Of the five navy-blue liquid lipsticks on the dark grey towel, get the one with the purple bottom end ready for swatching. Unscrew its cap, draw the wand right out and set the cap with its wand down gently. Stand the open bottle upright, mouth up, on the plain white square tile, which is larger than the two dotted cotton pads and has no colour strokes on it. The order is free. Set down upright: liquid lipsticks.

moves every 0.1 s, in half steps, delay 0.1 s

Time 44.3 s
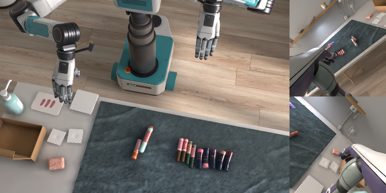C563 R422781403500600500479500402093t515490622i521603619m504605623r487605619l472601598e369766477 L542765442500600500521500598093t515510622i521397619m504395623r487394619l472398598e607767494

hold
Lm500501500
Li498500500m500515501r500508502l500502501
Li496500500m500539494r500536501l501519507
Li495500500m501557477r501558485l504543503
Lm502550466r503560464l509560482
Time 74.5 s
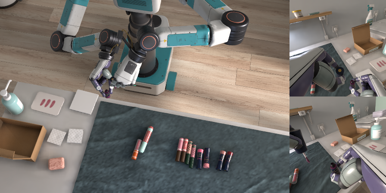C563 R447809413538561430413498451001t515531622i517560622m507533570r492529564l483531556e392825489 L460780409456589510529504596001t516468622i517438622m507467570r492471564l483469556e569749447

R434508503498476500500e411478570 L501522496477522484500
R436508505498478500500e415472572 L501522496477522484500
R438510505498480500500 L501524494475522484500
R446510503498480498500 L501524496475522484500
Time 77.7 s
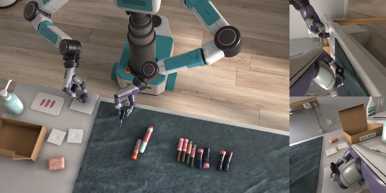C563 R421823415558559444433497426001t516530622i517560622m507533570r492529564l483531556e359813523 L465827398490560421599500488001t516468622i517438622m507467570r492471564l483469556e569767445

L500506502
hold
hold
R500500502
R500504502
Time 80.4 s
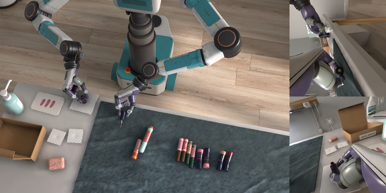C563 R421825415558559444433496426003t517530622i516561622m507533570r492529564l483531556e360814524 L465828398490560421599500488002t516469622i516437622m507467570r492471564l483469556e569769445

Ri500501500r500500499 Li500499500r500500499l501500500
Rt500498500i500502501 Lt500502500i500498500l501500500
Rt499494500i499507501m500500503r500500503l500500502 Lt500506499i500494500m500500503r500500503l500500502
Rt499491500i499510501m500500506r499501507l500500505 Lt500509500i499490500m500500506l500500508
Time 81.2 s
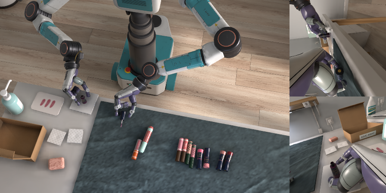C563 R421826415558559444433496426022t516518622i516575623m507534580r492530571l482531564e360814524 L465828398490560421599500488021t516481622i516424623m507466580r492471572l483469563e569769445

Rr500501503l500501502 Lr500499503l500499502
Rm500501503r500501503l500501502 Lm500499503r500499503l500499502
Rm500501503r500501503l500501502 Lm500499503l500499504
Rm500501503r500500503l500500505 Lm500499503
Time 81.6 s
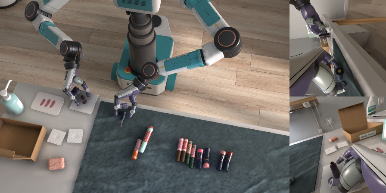C563 R421826415558559444433496426023t515518622i516577623m506535583r492531575l482532566e360814524 L465828398490560421599500488023t515482622i516423623m507465583r492469577l482468567e569769445

Rm500501503l500500504 Lm499499503r500500501l500500503
hold
hold
Rm500500501
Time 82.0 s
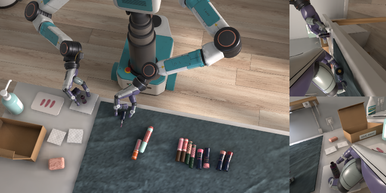C563 R421825415558559444433496426024t515518622i516577623m506536586r492531578l482532570e360814524 L465828398490560421599500488023t515482622i516423623m506464586r492469579l482468570e569769445

hold
hold
hold
hold
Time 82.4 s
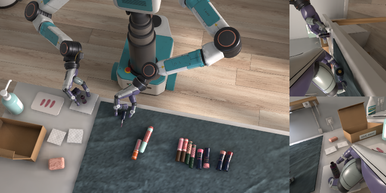C563 R421826415558559444433496426024t515518622i516577623m506536587r492531579l482532570e360814524 L465828398490560421599500488023t515482622i516423623m506464587r492469579l482468570e569769445

hold
R498498502 L500498502
R490488512 L501482506
R476474524 L504460511
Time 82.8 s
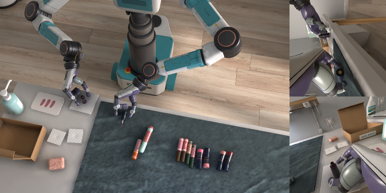C563 R421825415558559444433496426024t515518622i516577623m506536587r492531579l482532570e360814524 L465828398490560421599500488023t515482622i516423623m506464587r492469579l482468570e569769445

R467456532 L507444519
R465444532 L512438524
R472442527 L512442524
R479446522 L512448520
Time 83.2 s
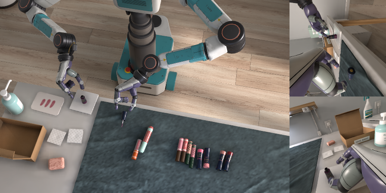C563 R414817421558559444433496426024t515518622i516577623m506536587r492531579l482532570e353805530 L466817402490560421599500488023t515482622i516423623m506464587r492469579l482468570e572762447

R483454517 L511458516
R486464513 L509466515e508472511
R493478507 L506480509
hold
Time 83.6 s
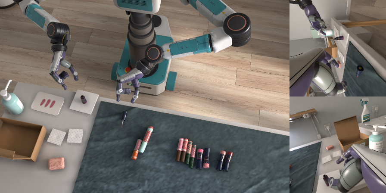C563 R410807425558559444433496426024t515518622i516577623m506536587r492531579l482532570e349796534 L469808406490560421599500488023t515482622i516423623m506464587r492469579l482468570e575755450

hold
hold
hold
hold
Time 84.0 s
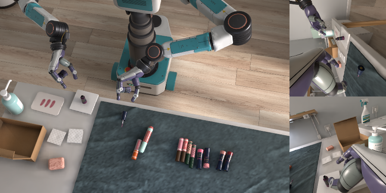C563 R410806425558559444433496426024t515518622i516577623m506536587r492531579l482532570e348796534 L469807406490560421599500488023t515482622i516423623m506464587r492469579l482468570e575754450

hold
hold
hold
hold
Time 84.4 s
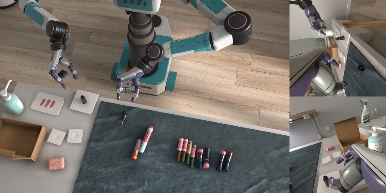C563 R410806425558559444433496426024t515518622i516577623m506536587r492531579l482532570e348796534 L469807406490560421599500488023t515482622i516423623m506464587r492469579l482468570e575754450

hold
hold
hold
hold
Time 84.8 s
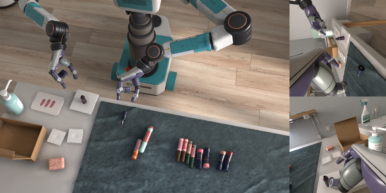C563 R410806425558559444433496426024t515518622i516577623m506536587r492531579l482532570e348796534 L469807406490560421599500488023t515482622i516423623m506464587r492469579l482468570e575754450

done
